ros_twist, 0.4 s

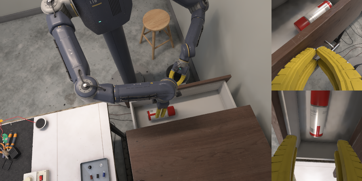R 612 11 168, -4 -18 -98, 96 -28 2, 86. L 514 182 81, 43 -61 -67, -82 -57 0, 0. Camera 864 -123 1118, -39 7 -92, 44 89 -12

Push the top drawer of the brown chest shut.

right_twist: {linear: {x: -0.062, y: -0.074, z: 0.163}, angular: {x: 0.44, y: -0.29, z: -0.32}}
right_gripper: {position: 0.086}
left_twist: {linear: {x: 0.181, y: -0.048, z: -0.002}, angular: {x: 0.00, y: 0.01, z: -0.01}}
left_gripper: {position: 0.000}
